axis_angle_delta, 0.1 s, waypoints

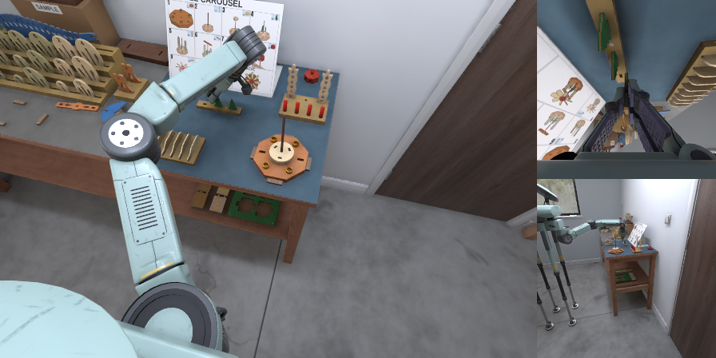R 863 210 937, 9 59 -81, -99 13 -1, 5. Base. Camera 254 -129 1541, 50 12 -86, 24 -97 0

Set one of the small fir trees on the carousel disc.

position: -0.6 -1.1 0.3; rotation: -0.02 0.02 -1.00 5.2; gripper: 0.0
base: 0.1 0.0 0.0
